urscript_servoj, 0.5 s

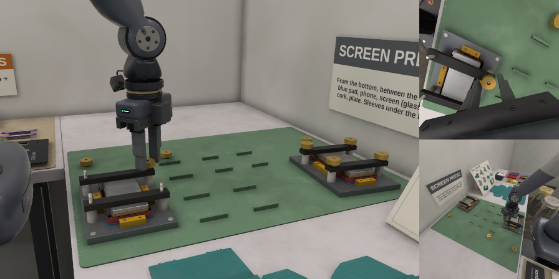R joints -3 31 116 0 33 -128, 382 17 65, 1 0 -100, 75 66 0, 34. Torso joints 523. Base. Camera 236 -635 320, 37 88 -31, 92 -38 1
servoj([-0.0519, 0.5350, 2.0204, -0.0047, 0.5791, -2.2379])
rq_move(175)
set_torso([0.523])
set_base([0.000, 0.000, 0.0000])

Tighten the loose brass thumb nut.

servoj([-0.0513, 0.5365, 2.0166, -0.0051, 0.5842, -2.3312])
rq_move(203)
